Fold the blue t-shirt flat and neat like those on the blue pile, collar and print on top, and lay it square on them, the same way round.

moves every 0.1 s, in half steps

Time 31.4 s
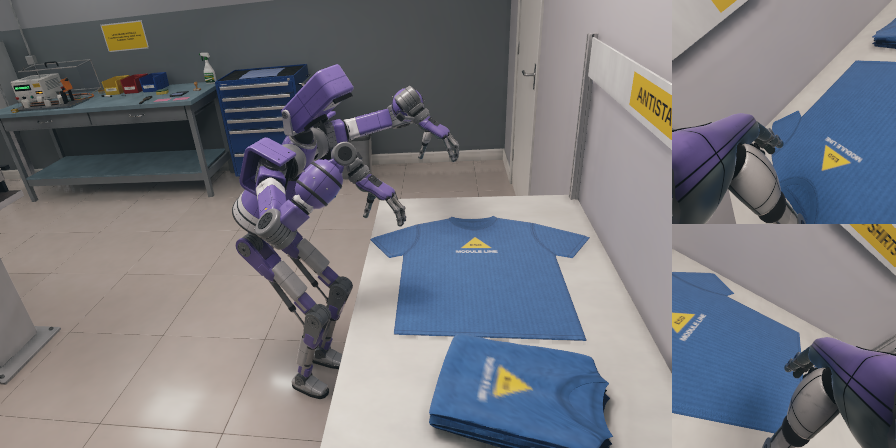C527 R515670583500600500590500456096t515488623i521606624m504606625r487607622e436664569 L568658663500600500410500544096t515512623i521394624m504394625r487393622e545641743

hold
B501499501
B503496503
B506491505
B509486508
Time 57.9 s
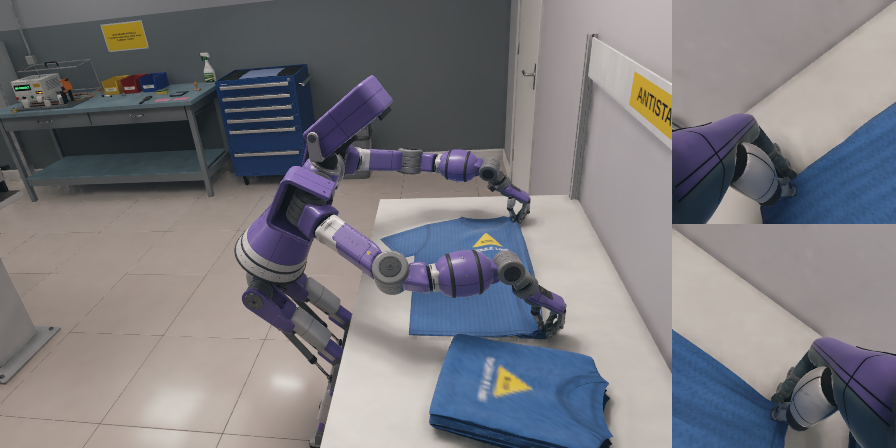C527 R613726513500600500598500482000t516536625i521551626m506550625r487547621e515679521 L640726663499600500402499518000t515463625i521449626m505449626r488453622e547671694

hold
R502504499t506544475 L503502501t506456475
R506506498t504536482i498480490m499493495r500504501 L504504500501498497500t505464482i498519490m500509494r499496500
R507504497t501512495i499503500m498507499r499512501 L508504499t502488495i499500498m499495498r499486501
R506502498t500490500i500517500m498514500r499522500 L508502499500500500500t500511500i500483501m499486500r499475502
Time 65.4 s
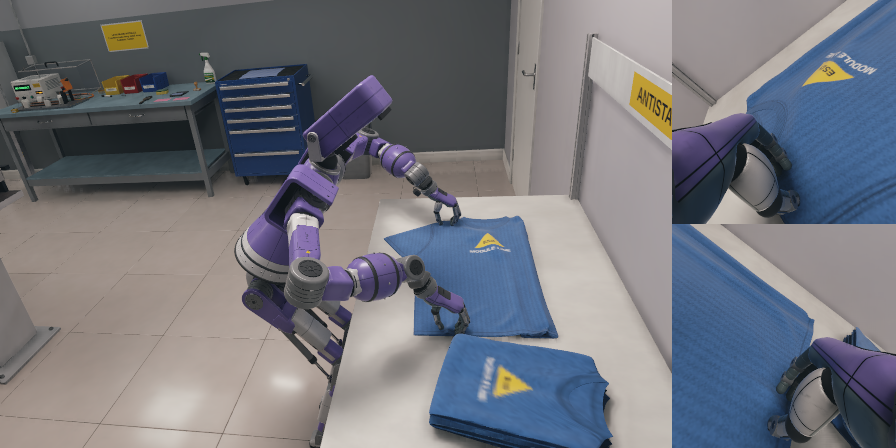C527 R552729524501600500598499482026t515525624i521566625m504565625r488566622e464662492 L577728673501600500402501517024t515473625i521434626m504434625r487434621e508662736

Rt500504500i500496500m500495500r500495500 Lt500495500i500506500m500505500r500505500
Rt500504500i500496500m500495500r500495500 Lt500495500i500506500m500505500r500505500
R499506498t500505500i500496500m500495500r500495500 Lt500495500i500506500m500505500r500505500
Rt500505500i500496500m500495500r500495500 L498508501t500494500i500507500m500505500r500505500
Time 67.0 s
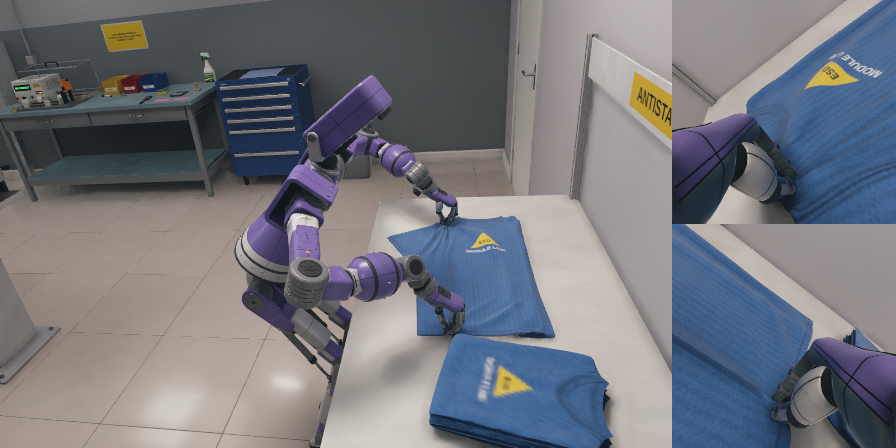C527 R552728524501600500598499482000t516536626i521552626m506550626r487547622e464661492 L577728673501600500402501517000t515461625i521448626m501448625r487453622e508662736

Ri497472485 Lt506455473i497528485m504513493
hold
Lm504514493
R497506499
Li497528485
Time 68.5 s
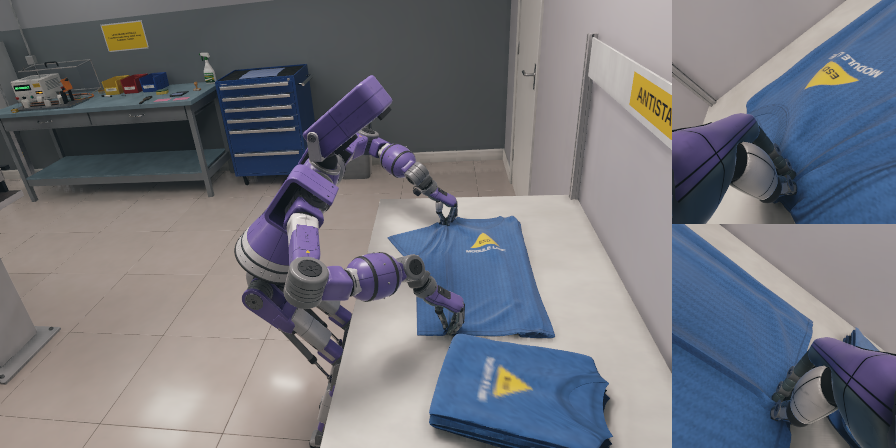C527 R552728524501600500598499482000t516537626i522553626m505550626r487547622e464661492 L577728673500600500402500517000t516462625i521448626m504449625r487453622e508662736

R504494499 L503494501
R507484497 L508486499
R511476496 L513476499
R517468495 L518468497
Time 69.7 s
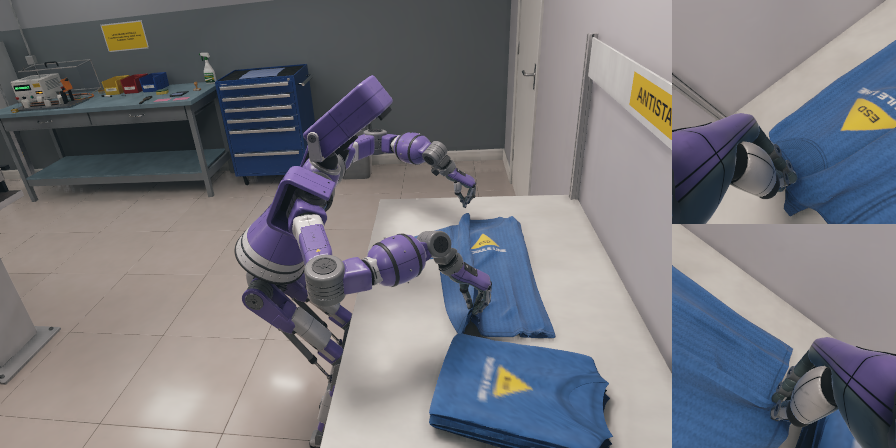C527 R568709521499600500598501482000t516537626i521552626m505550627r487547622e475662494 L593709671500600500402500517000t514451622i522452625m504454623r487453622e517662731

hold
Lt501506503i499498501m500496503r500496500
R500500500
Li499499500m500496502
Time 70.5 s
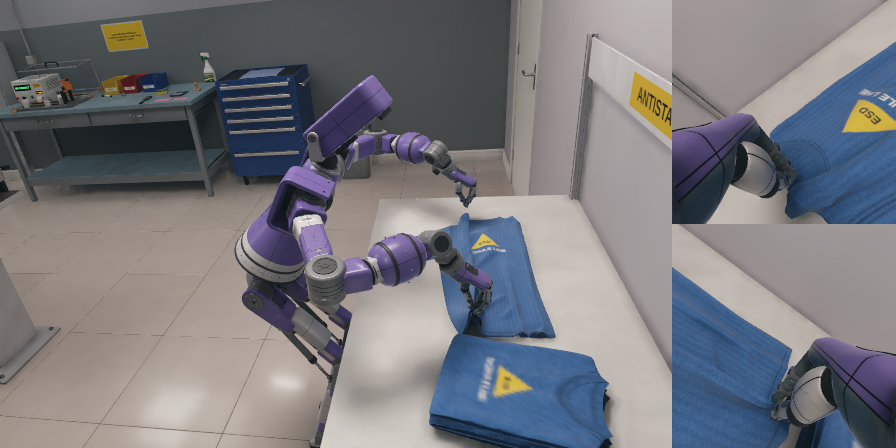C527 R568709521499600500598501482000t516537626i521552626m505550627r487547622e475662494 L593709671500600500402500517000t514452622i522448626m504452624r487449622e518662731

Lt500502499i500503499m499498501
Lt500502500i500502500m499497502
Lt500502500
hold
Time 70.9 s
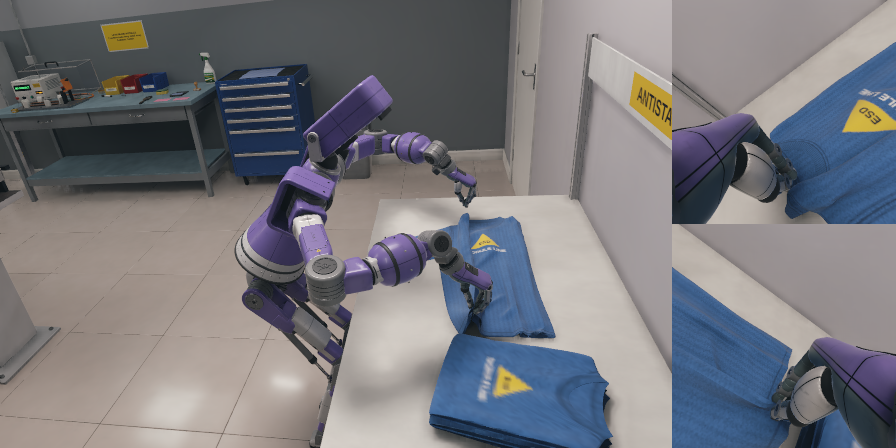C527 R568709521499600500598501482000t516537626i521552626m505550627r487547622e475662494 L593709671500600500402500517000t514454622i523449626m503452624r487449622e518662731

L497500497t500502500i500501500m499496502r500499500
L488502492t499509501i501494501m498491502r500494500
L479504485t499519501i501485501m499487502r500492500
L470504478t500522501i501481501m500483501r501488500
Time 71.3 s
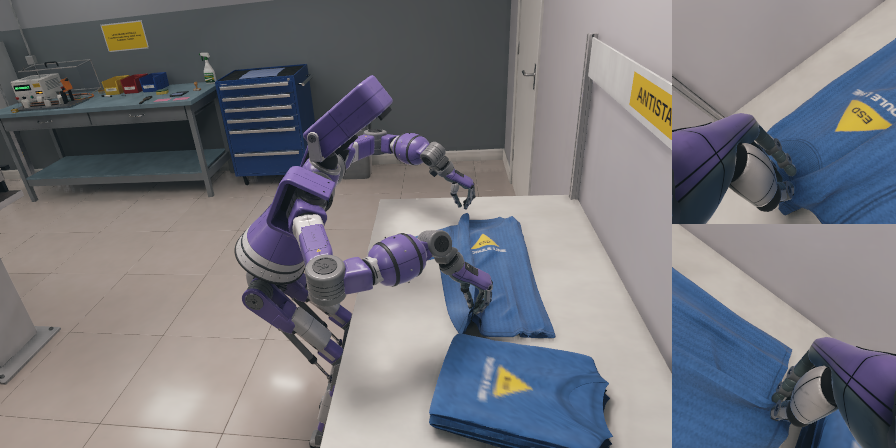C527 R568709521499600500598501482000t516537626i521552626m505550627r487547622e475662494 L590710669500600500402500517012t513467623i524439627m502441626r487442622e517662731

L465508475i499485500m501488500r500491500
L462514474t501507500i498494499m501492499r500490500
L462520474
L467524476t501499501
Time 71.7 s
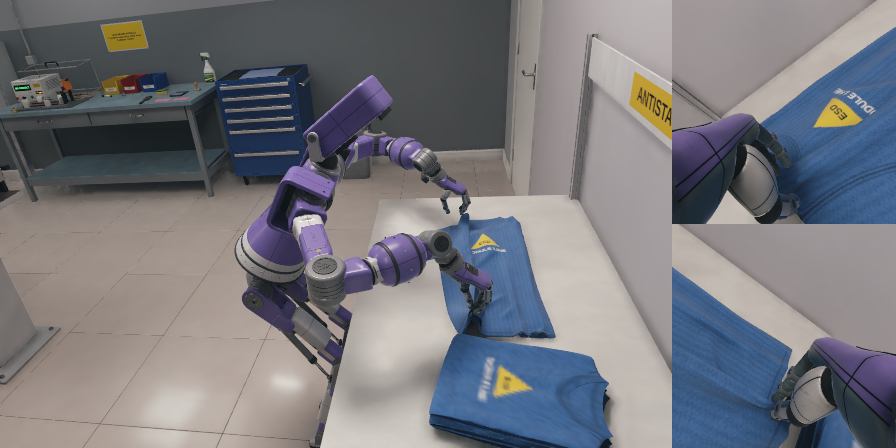C527 R568709521499600500598501482000t516537626i521552626m505550627r487547622e475662494 L582713663500600500402500517032t514478623i522430626m503431625r487431622e516663731

L470530479m501500500
L476536483500502500500i500501500m501500500
L482538488
L488538492e501508497
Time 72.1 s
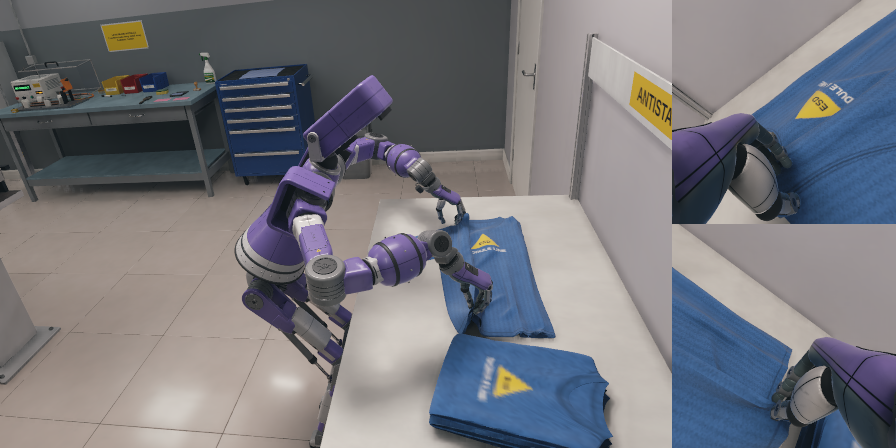C527 R568709521499600500598501482000t516537626i521552626m505550627r487547622e475662494 L577721660500600500402500518031t514476624i522431626m504431625r487431622e516666731

L492536497t501499500i499501499
L497530499
L497524499
L499512498
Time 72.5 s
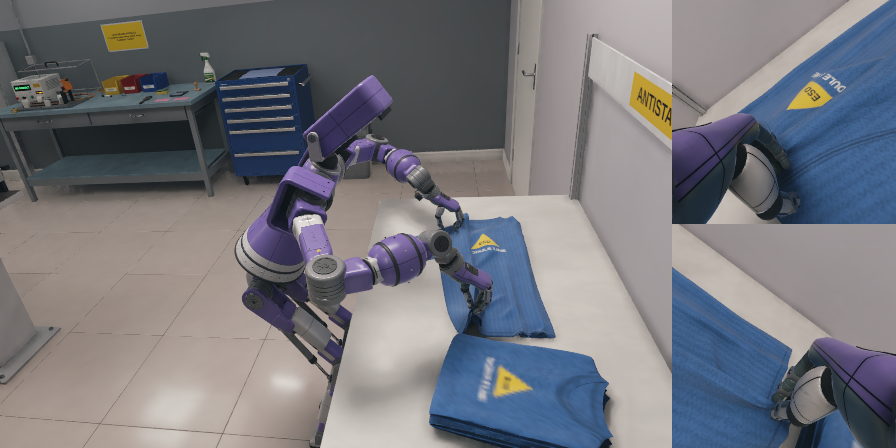C527 R568709521499600500598501482000t516537626i521552626m505550627r487547622e475662494 L576727659500600500402500518030t515476624i521432625m504431625r487431622e516668730

L500504500
hold
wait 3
L500502500
hold
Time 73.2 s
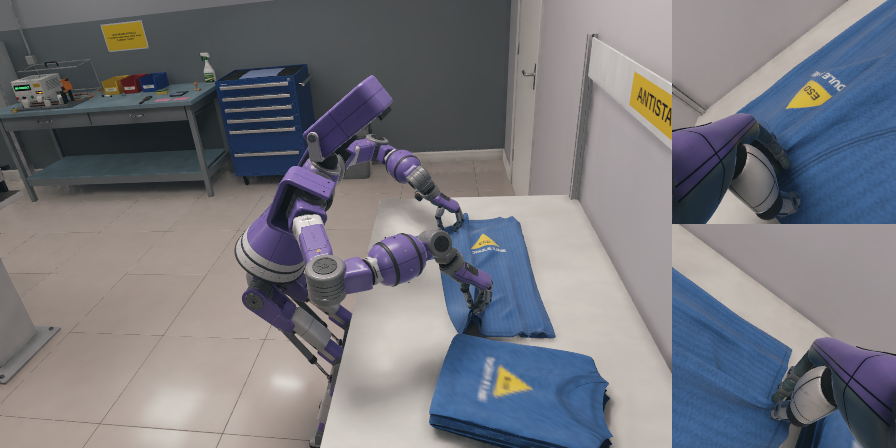C527 R568709521499600500598501482000t516537626i521552626m505550627r487547622e475662494 L577727659500600500402500518030t515476624i521432625m504431625r487431622e516668730

L500504500
L500504500
L500504500
L500504500
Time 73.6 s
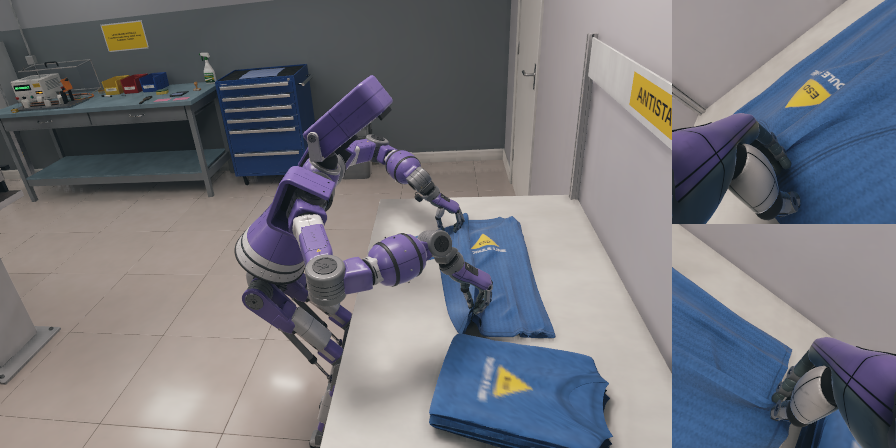C527 R568709521499600500598501482000t516537626i521552626m505550627r487547622e475662494 L577728659500600500402500518030t515476624i521432625m504431625r487431622e516668730

L499504498
hold
L500502500
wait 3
L498502501i500499501
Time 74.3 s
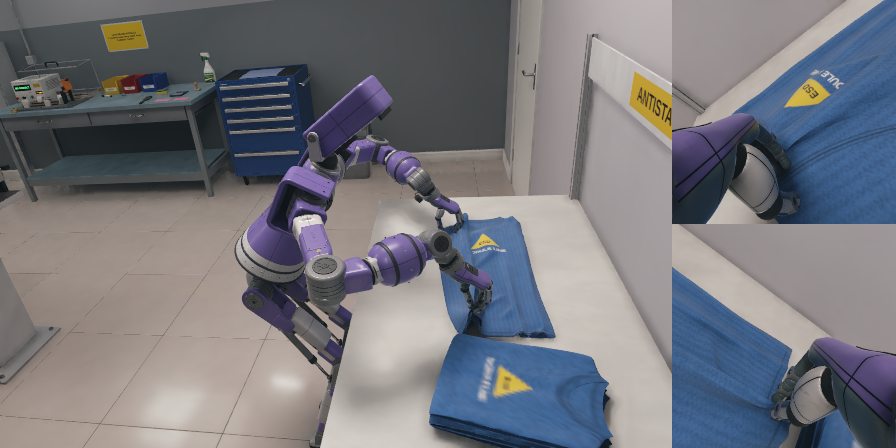C527 R568709521499600500598501482000t516537626i521552626m505550627r487547622e475662494 L577728659500600500402500518029t515476624i521432625m504431625r487431622e516669730

R496504501499500498500 L494504502501498502500t500500501
R492508501 L489502504m501501500
R490512502 L483504507
R486514503 L480504508500500500500
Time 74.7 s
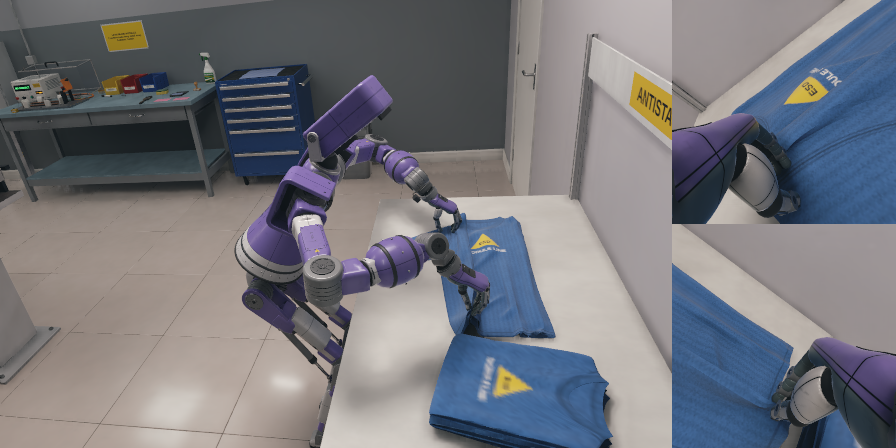C527 R567711521500600500598500482000t516537626i521552626m505550627r487547622e474662494 L574728660500600500402500517029t515475625i521430626m505432625r487431622e515668731

R484516504 L476504509
R483518505 L475504508i500501499
R481522505 L471504509m499500500
R480522504 L470504512
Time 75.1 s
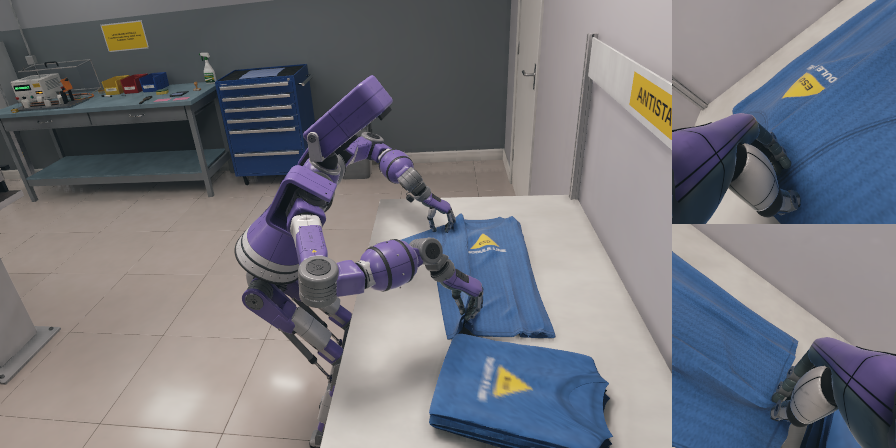C527 R563715522500600500598500482000t516537626i521552626m505550627r487547622e471662493 L568728662500600500402500517028t515474625i521431625m504432625r487431622e512666733

R478522504 L468502512t500501500m499499500
R479524506 L468502511
R478524504 L468504511
R481522505 L470502512t499501499
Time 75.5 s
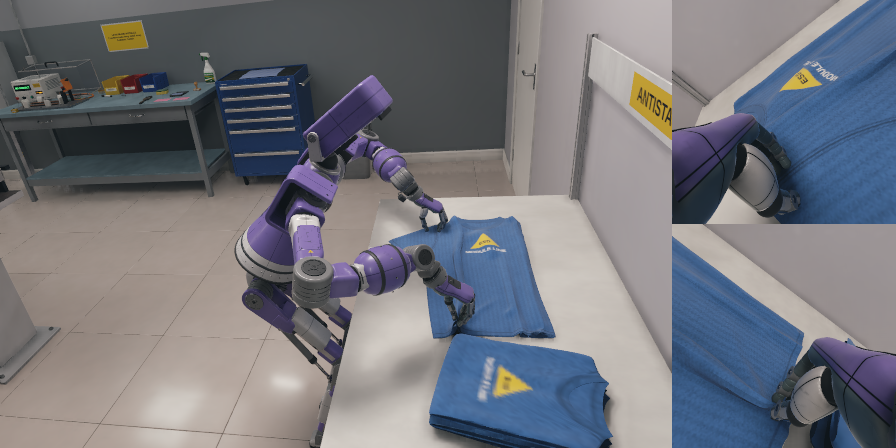C527 R558720523501600500598499482000t516537626i521552626m505550627r487547622e467662493 L562728664500600500402500517028t515474625i521431625m504431625r487431622e507664736

R481520505 L472502511t499502499
R481520505 L473502508
R484516504 L477502507m501500500
R486514503 L480502508t500497500i500502500m501501500r500504500
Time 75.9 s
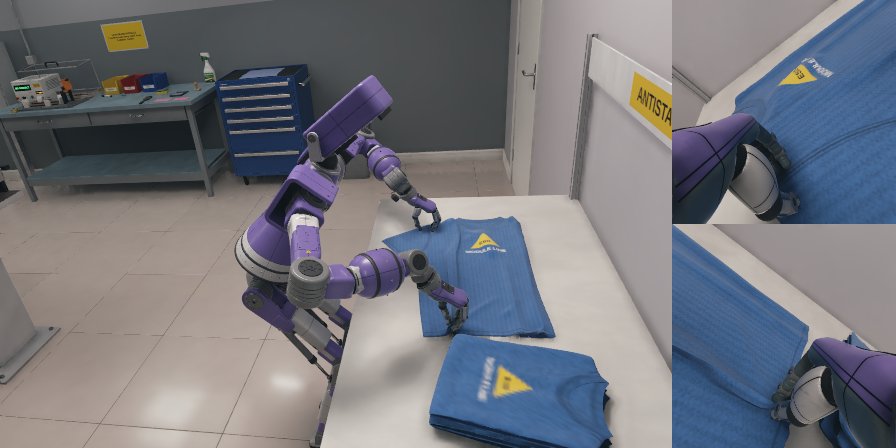C527 R554724524500600500598500482000t516537626i521552626m505550627r487547622e465661492 L556728666500600500402500517030t515476624i521431625m504431625r487431622e503661738

R490512502 L483502507t501489498i500506499m500503499r500505500
R492510501 L487502505t502481496i500510498m500505499
L494502502m500505499r500503500
R498502501 Lt500495499i500504499r500503500
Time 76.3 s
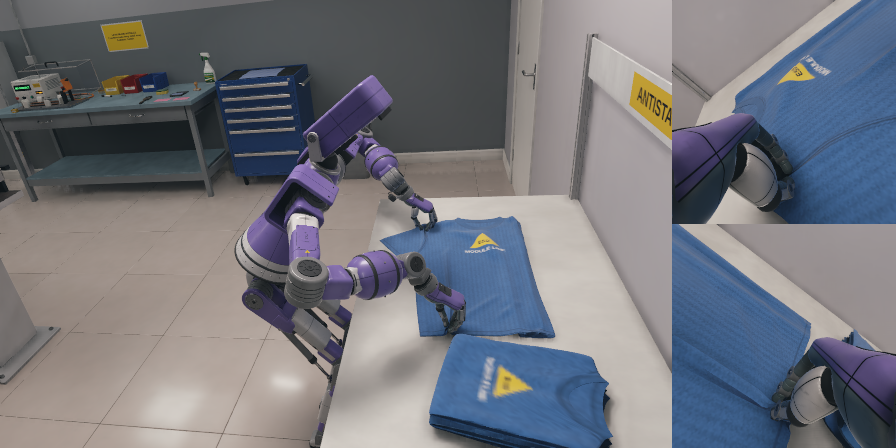C527 R553726524500600500598500482000t516537626i521552626m505550627r487547622e464661492 L554729667500600500402500517005t517458620i521440623m504436624r487436622e501659739

Lt499503501m500502500r500504500
L500500500t499506502i500498501
Lt499506502m500500501r500502500
Lt500505502i500497501
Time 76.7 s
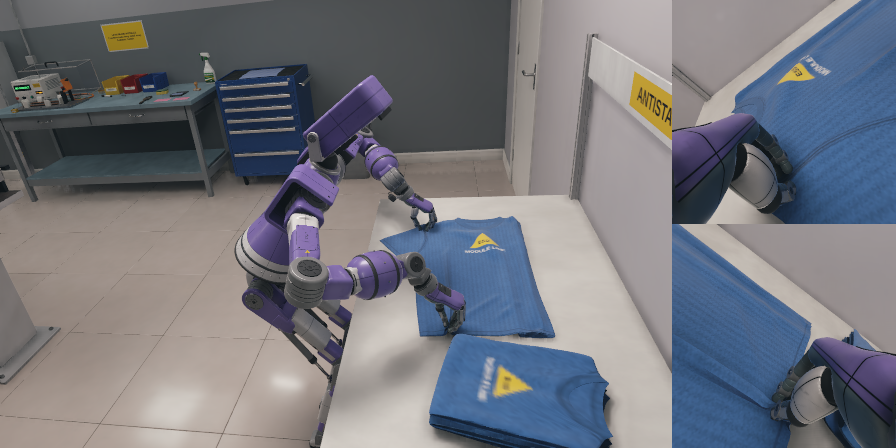C527 R552726525500600500598500482000t516537626i521552626m505550627r487547622e464661492 L554729667500600500402500517012t515464622i521439624m504437625r487440622e501659739

Lt500504502i500498501r500501500
Lr500501500
Lr500502500
Lm500501500
Rt506547473i497473486 L500500500t500501500
Rt503532484i498484492m500494495r499507501 L503496501
R500498500t500504496i500507499m499511498r499517501 L507488502
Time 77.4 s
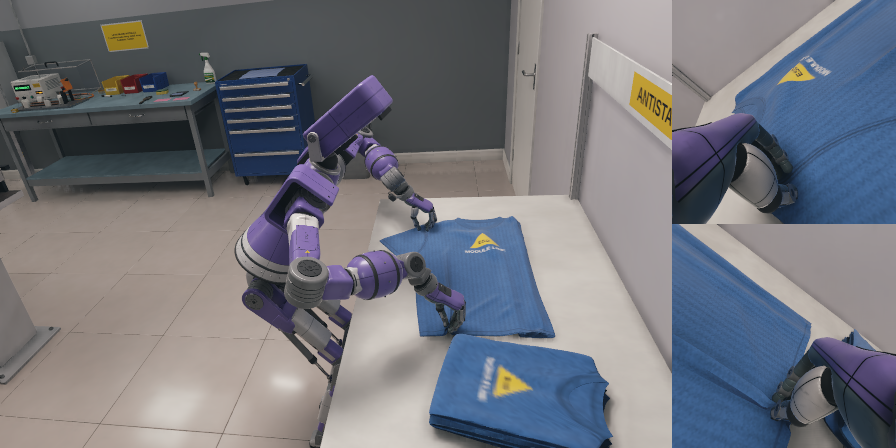C527 R552726525500600500598500482000t516537625i521552626m505551627r487549622e464661492 L554728667500600500402500517015t515467624i521438625m504437625r487442622e501659739

Rt499485499i499513499m499519499r500519500 L510482503t500501500
R500498500t499481500i499519499m500516499r501518500 L510480503t500505501i500496501m500496501r500491500
Rt499481501i500516500m500513500r501510499 Lt500507501i500494501m500494501r500490500
Rt500493500i500508500m500505500 L502496499t500506500i500495500r500491500
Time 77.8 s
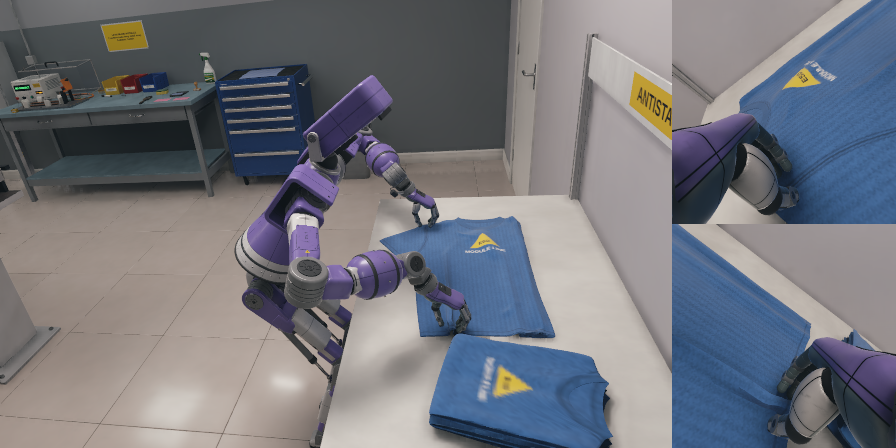C527 R552726525500600500598500482034t515522624i521571625m504570625r487571622e464661492 L556725667500600500402500517023t515472625i521434626m504434626r487435622e501658739

Rt500499500i500501500 Lm500497500
Rt500501500 L500500500
hold
Rt500501500
R498498501 L503492501t500506500i500494500m500494499r500494500
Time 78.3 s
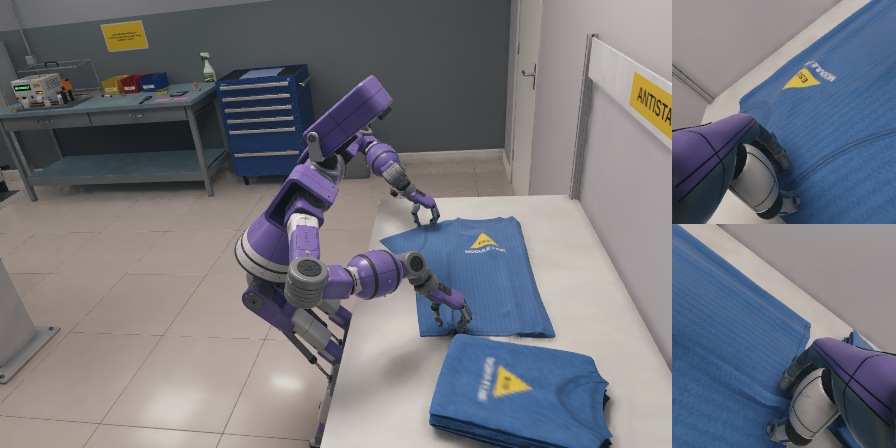C527 R552726525500600500598500482036t515521624i521572625m504572625r488572622e464661492 L556725667500600500402500517029t515475624i521432625m504431626r487431622e501658739

L510482503t500512500i500488500m500489499r500488500
R498498501 L519478505t500513500i500487500m500487500r500487500
R499498503 L528484506
L533490507
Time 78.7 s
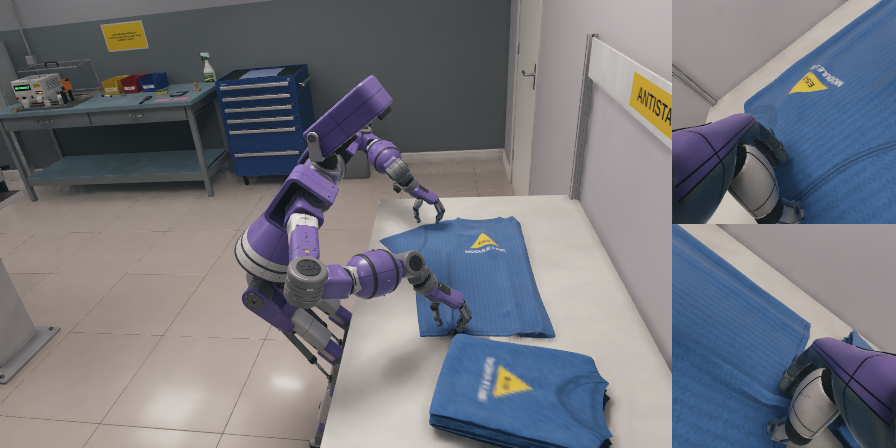C527 R552725525500600500598500482036t515521624i521572625m504572625r488572622e463661492 L560721668500600500402500517055t515488624i521418625m504418625r487418622e501657739

L535496508m500499500
L531504507
R498502501501500502500 L526512507
R498504501 L519516505
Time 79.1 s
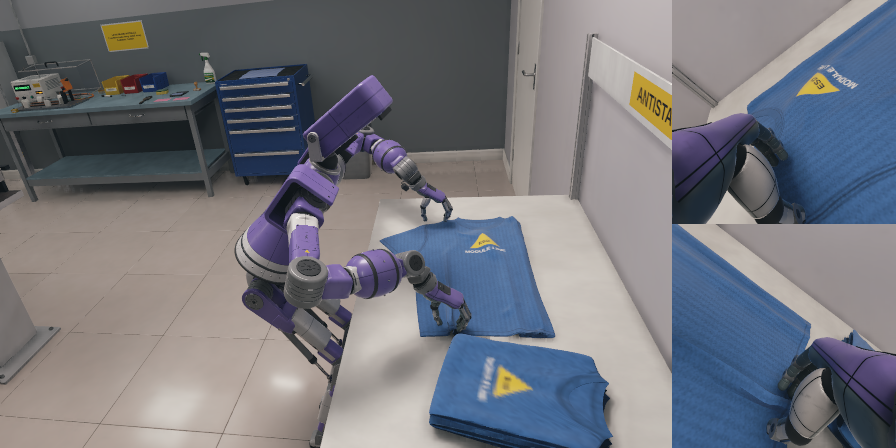C527 R552725525500600500598500482036t515521624i521572625m504572625r488572622e464661492 L566721670499600500402499517057t515489624i521417625m504417625r487417622e503659738

R500504500 L514518503
L509518501
R500502500 L504518500
L500512500499502498500
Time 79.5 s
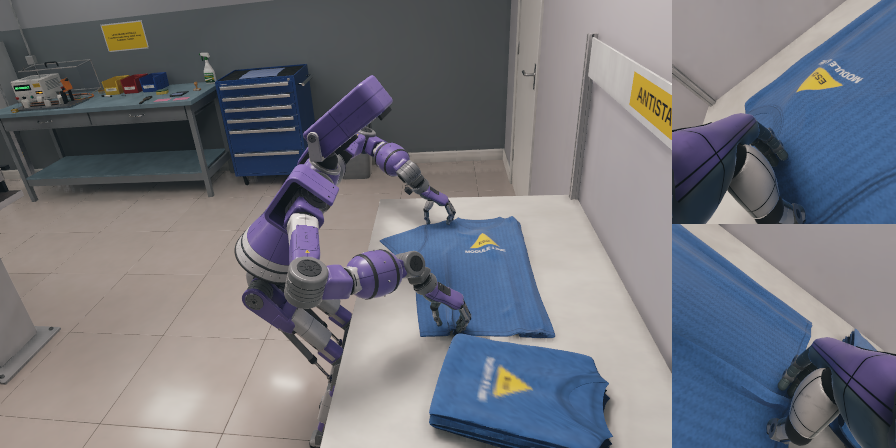C527 R552726525499600500598501482036t515521624i521572625m504572625r488572622e464661492 L569725670500600500402499517057t515489624i521417625m504417625r487417622e505661737

hold
hold
hold
R504502500 L506502500
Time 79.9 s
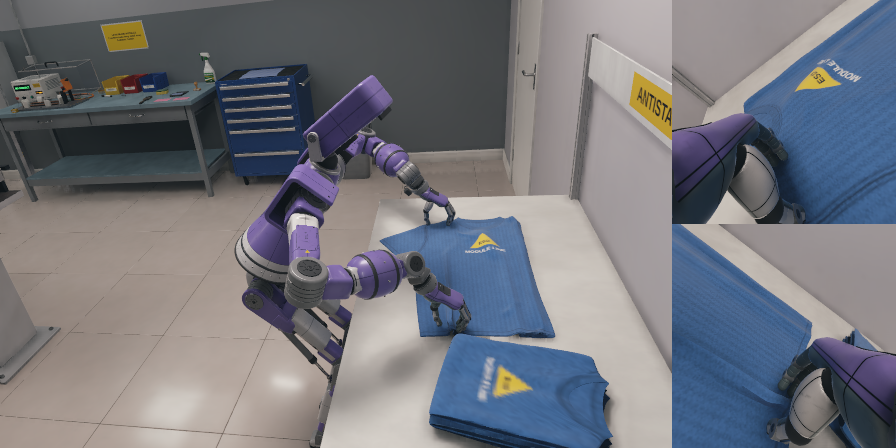C527 R552726525499600500598501482036t515521624i521572625m504572625r488572622e464661492 L569726670500600500402500518057t515489624i521417625m504417625r487417622e504660737

R508506499 L516504498
R507506497 L516506498
R502506499 L507506497
R501506502 L500508500
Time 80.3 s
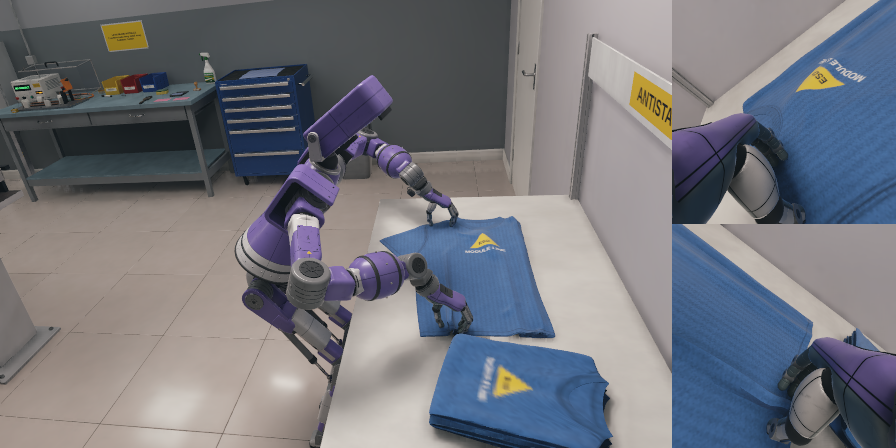C527 R553727525499600500598501482036t515521624i521572625m504572625r488572622e465662493 L571727670500600500402500518057t515489624i521417625m504417625r487417622e506662736

R501508502 L498508501
R500508500 L500506500
R500506500 L500506500
R500508500 L500506500
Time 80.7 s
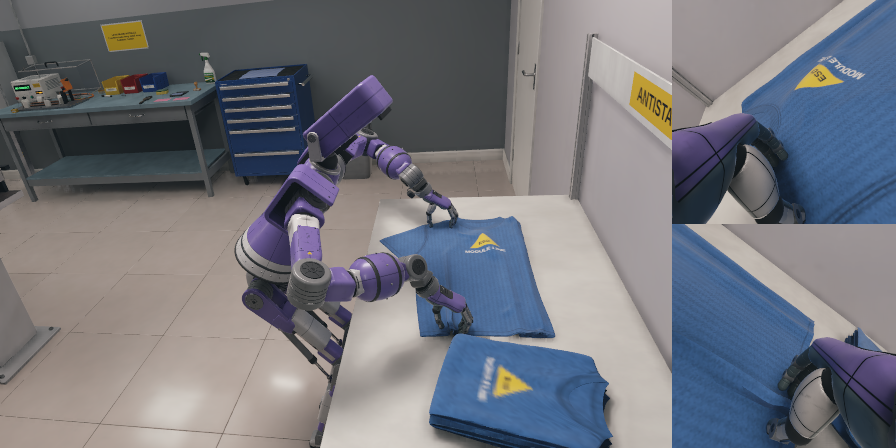C527 R553729525500600500598500482036t515521624i521572625m504572625r488572622e465663493 L571728670501600500402501518057t515489624i521417625m504417625r487417622e506663736

L500508500
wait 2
R498508501i501500501
Lt500500501
hold
Rm501501501
Ri500498500r500499500 Li500500501m500500501r500501500
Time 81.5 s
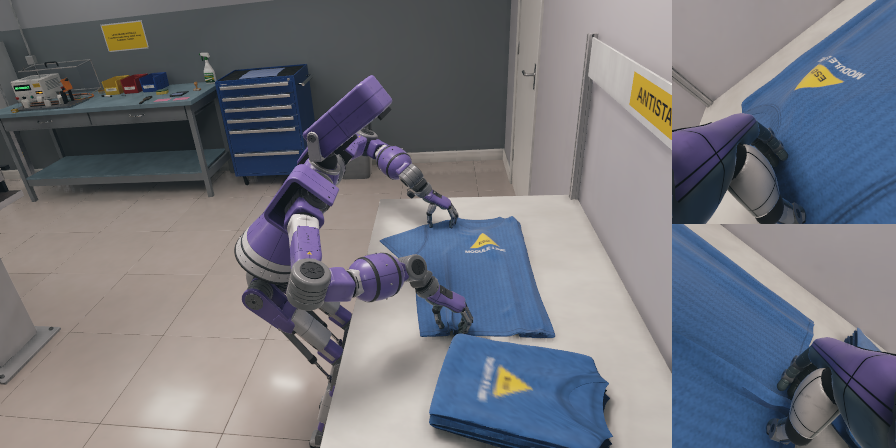C527 R553728525500600500598500482036t515521624i521572626m504572625r488572622e465663493 L571729670501600500402501518057t515489625i521417625m504417625r487417622e506663736

Rt500505500i500493499m500496500r500495500 Lt500496500i500505501m500505501r500505500
Ri500493500m500495500 L500506500i500505500m500505500
Ri500494500r500495500 Li500505500m500505500r500505500
Rt500504500i500495500m500496500r500495500 Lt500496500i500506500m500505500r500505500
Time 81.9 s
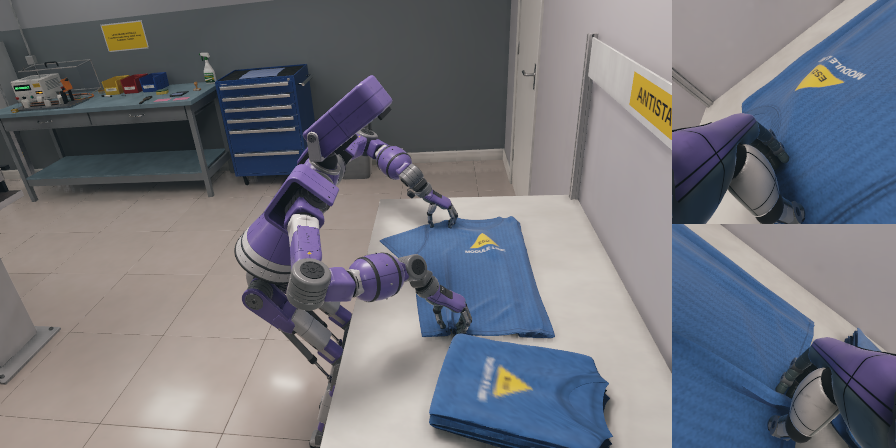C527 R553728525500600500598500482026t515525624i521565626m504567625r488566622e465663493 L571728670501600500402501518050t515487625i521422626m504422625r487422622e506663736

R497506499t500504500i500494500m500496500r500495500 Lt500496500i500506500m500505500r500505500
Rt500504500i500494500m500496500r500495500 Lt500496500i500507500m500505500r500505500
R499508498t500505500i500494500m500496501r500495500 Lt500495500i500507500m500505500r500505500
Rt500505500i500493499m500496500r500495500 Lt500495500i500507500m500505500r500505500
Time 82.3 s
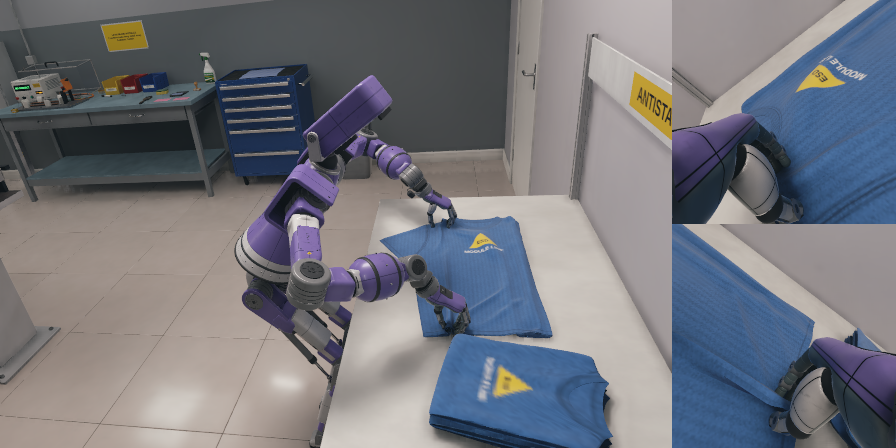C527 R553728525500600500598500482015t515530624i521558626m504561625r488560622e465663493 L571728670501600500402501518040t515483625i521429626m504428625r487429622e506663736

Rt500505500i500493499m500495500r500495500 Lt500494499i500507499m500505500r500505500
Rt500505500i500494500m500495500r500495500 Lt500494499i500508499m500505500r500505500
Rt500505500i500495500m500496500r500495500 Lt500494500m500505500r500505500
Rt500506500i500494499m500496500r500495500 Li500505500m500505500r500505500
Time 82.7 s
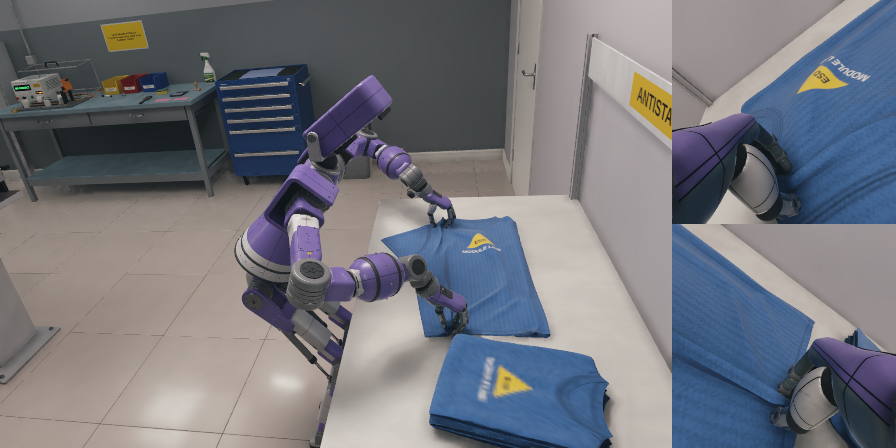C527 R553728525500600500598500482006t515533625i521552626m504555625r488553622e465663493 L571728670501600500402501518027t515477624i521436625m504435625r487435622e506663736

Rt500507499i500494498m500495500r500495500 Lt500496500i500505500m500505500r500505500
Rt500503499r500494500 Lt500494500i500505500m500505500r500505500
R500506500i499498499m500495500 Lt500494500i500505500m500505500r500506500
Rm500495500 Lt500494500i500505500m500505500r500506500
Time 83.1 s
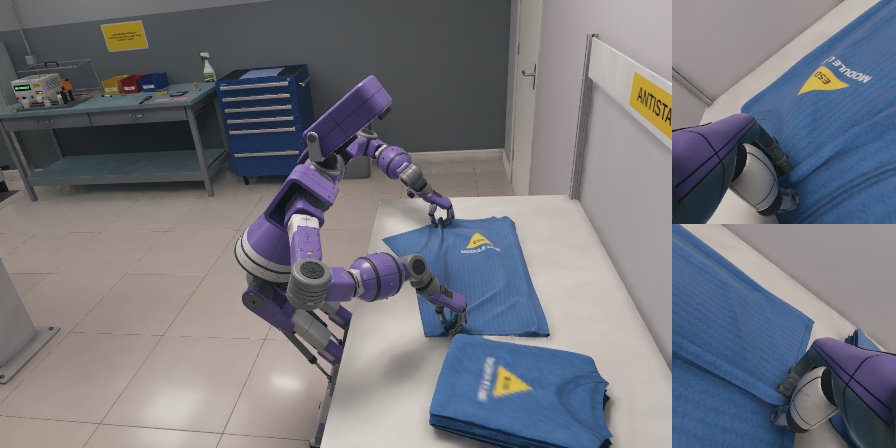C527 R553728525500600500598500482003t515533625i522552626m504551626r487547622e465663493 L571728670501600500402501518016t515472625i521442626m504441625r487442622e506663736

Rm500497500 L498508501t500494500i500506500m500505500r500506500
R497508499t502521493i499489496m500496497 Lt500494500i500506500m500505500r500506500
Rt504536483i498480490m500492494 L498506501t500494500i500506500m500505500r500506500
Rt506545475i497474486m501489493 Lt500493500i500507499m500505500r500506500
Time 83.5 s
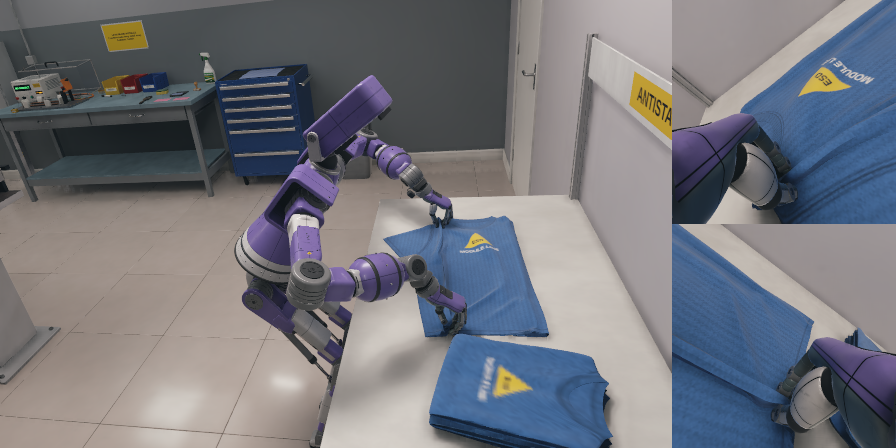C527 R553729525500600500598500482000t515536624i521551626m503549625r488547622e465663493 L571728670501600500402501518005t515467625i521448626m504447626r487450622e506663736

Lt500493499i500507498m500505500
Ri497474486 L498508501t500496499m500506499
Rt507544475i497473486m503488494 Lt501486496i499508497m500504498
Ri497472485 L498508501t503469488i498517493m501507496
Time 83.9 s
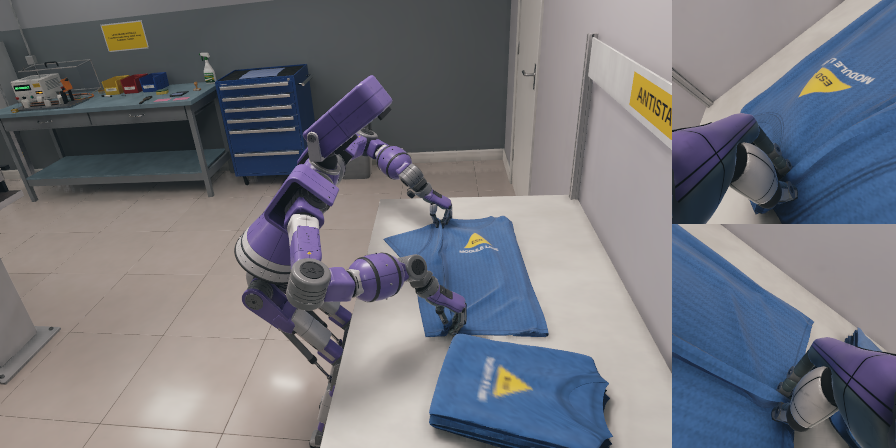C527 R553728525500600500598500482000t515537624i521551626m504550625r488547622e465663493 L571728670501600500402501518002t515466625i521450626m504449626r487452622e506663736

Rm502487493 L498506501t506456477i497525487m501511493
R500508500t506544474 Lt507454473i497527485m501513492
Lt507454473
hold
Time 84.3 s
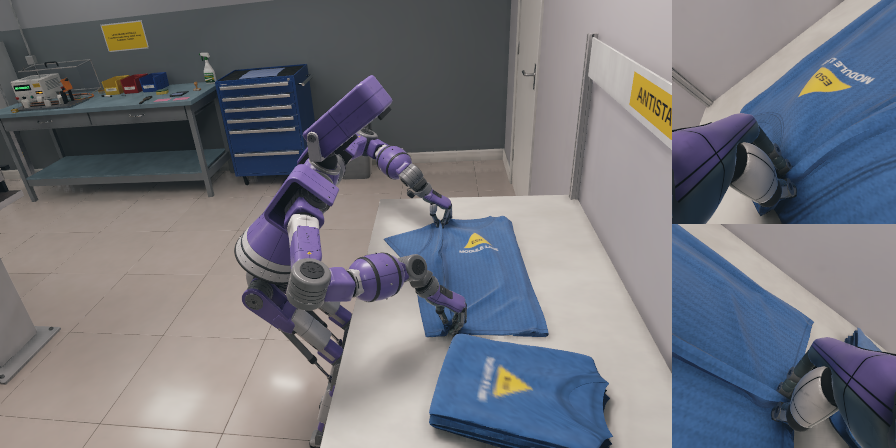C527 R553728525500600500598500482000t515536624i521551626m506550625r488547622e465663493 L571728670501600500402501518000t515464625i521450626m503449625r487452622e506663736

L500508500
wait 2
R500502500 L501502502
R502496499 L503496501
R506488498 L506488500
R507480497 L507480497
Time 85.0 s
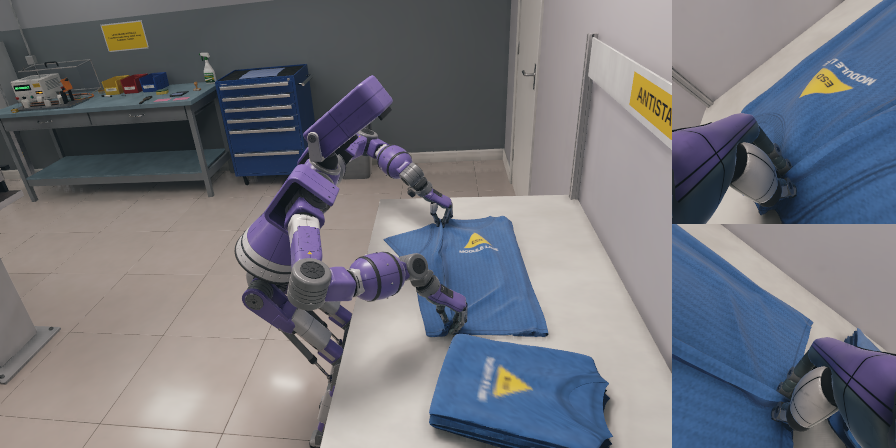C527 R554727525499600500598501482000t515536624i521551626m506550625r488547622e465663493 L572727670500600500402500518000t515464625i522449626m503449625r487452622e506662736

R512472497 L512474497
R518468497 L518468497500498500500
R525466497 L524466495
R529462493 L530462495
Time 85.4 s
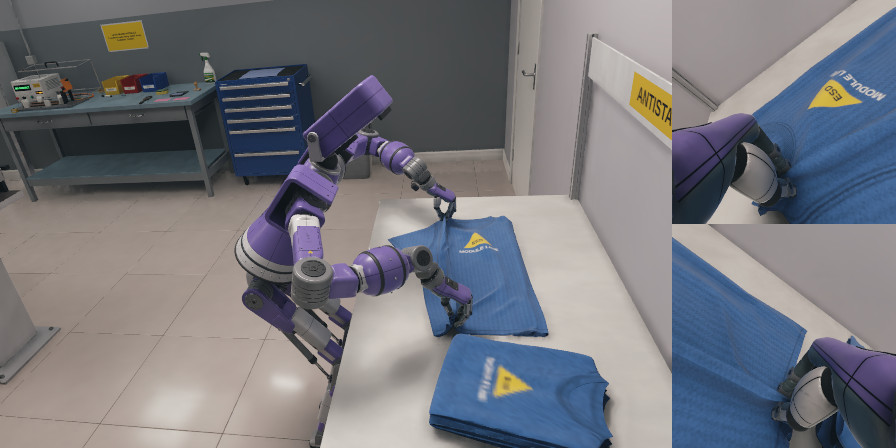C527 R558721524500600500598500482000t515537624i521551626m506550625r488547622e467662493 L576720669500600500402500517000t515464625i522449626m503449625r487452622e508662736

R536458492 L536458494501500502500
R538460494 L538460494
R538460494 L538462494
R534466493 L534466493
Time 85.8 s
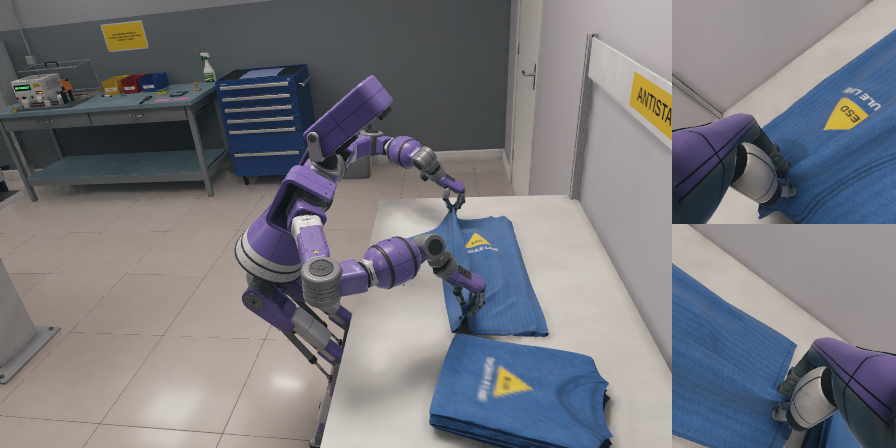C527 R566712523499600500598501482000t515537624i521551626m506550625r488547622e474663494 L584712668499600500402499517000t515464625i522449626m503449625r487452622e514663733

R530470495 L532470494
R524478495 L524478495
R514488497 L514488497
R504496500 L504496500
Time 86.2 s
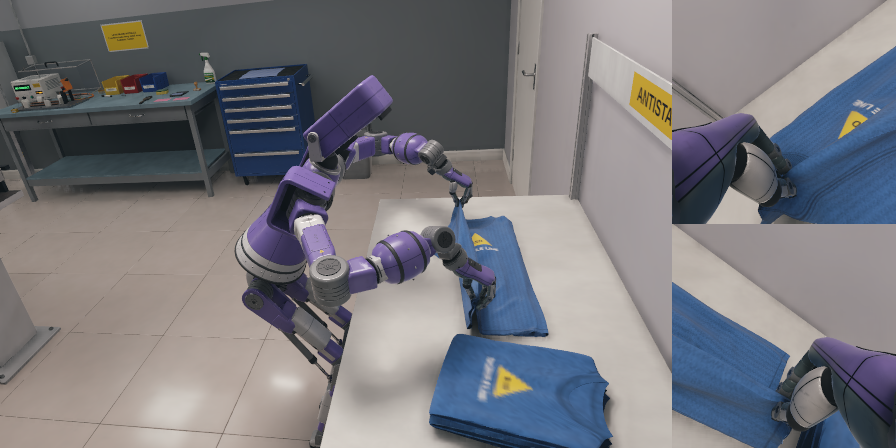C527 R571707522499600500598501482000t515537624i521551626m506550625r488547622e478663495 L589707667499600500402499517000t515464625i522449626m503449625r487452622e518663730

hold
hold
hold
L500500500
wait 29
R507494497 L508492499
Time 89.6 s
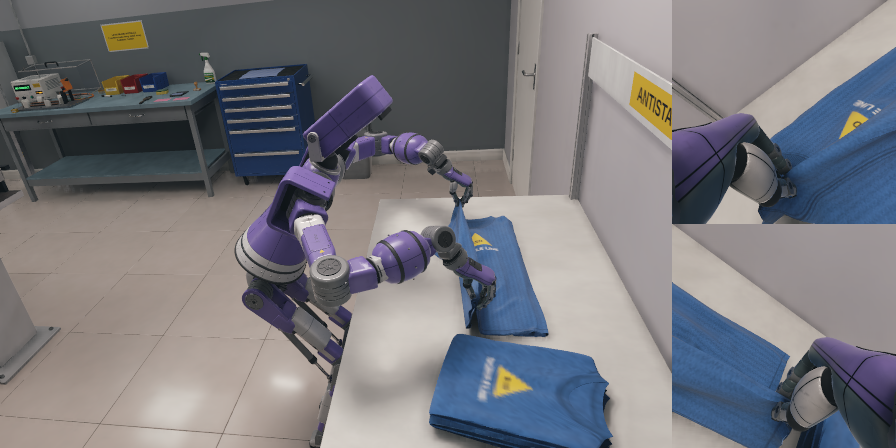C527 R571707522500600500598500482000t515537624i521551626m506550625r488547622e478663495 L589707667499600500402499517000t515464625i522449626m503449625r487452622e518663730

R516486496 L516486498
R522478496 L522480496
R528474494 L526474496
R532468494 L533468496
